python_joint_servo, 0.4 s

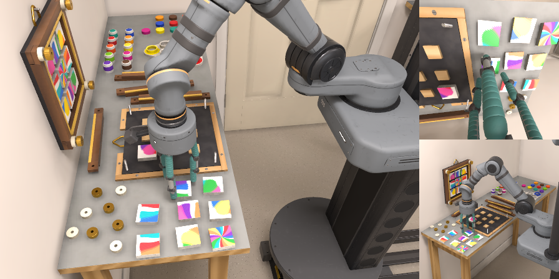R joints 4 -25 34 108 -11 44 146, 554 113 38, 0 1 -100, -67 74 1, 63. Torso joints 700. Camera 544 667 700, -9 -72 -69, -99 12 0
arm.servo_j([0.078, -0.428, 0.595, 1.888, -0.187, 0.766, 2.545])
arm.gripper.move(0.063)
torso.move(0.700)

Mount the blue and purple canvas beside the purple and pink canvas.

arm.servo_j([0.072, -0.424, 0.650, 1.893, -0.179, 0.695, 2.581])
